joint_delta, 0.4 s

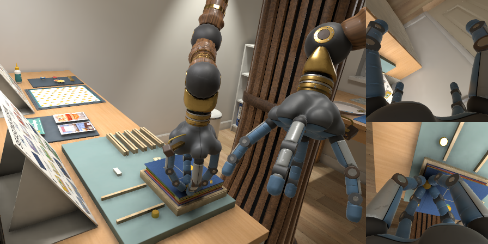R joints -29 28 -24 64 11 -90 167, 561 205 95, 0 0 -100, -45 -89 0, 17, tips 0 -18 179, 18 0 179, 0 19 180, -19 0 179. L joints 75 85 -135 123 20 -60 11, 555 456 243, 47 22 -85, -36 93 4, 195, tips 0 110 179, 110 0 179, 0 -110 179, -110 0 179. Torso joints 620. Base. Camera 979 675 531, -58 -72 -38, -80 59 10

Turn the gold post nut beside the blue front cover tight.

R543509427504537505206512t500493500i508500500m500508499r493500500 L500500500500500500500500t500501500i499500500m500501500r500500500 B500500500
